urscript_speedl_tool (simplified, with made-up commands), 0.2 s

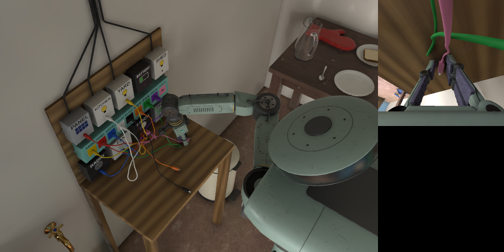R -26 1227 957, 20 98 10, -43 0 90, 25. Base. Camera 1250, 0 77 64, 100 0 0

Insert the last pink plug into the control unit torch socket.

speedl(in_tool([0.009, 0.005, -0.002, 0.10, 0.01, 0.43]), a=5)
rq_move(211)
set_base([0.000, 0.000, 0.00])
